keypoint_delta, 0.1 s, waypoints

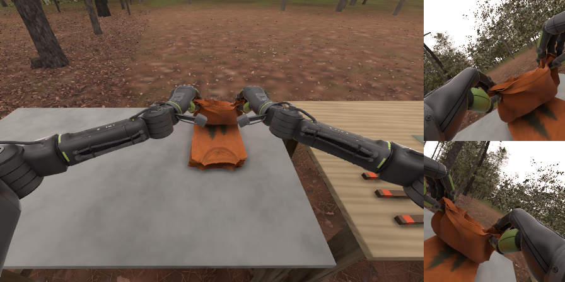R 96 335 554, -29 72 63, -13 -68 72, 0, tips 15 44 122, 21 60 127, 3 58 126, -12 50 121, -28 52 109. L -53 335 558, 27 72 64, -12 68 -72, 0, tips 19 -45 122, 21 -62 126, 3 -57 125, -13 -52 121, -27 -54 109. Base. Head 0 42. Camera 506, 0 67 74, 100 0 0

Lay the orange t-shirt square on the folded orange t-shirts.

R501515485498500498498501498t502514494i499482493m501491496r500501500l500501500 L500515484500500500500500500t498486494i499516494m501505498r500500500l500499500 B500499500 E500501
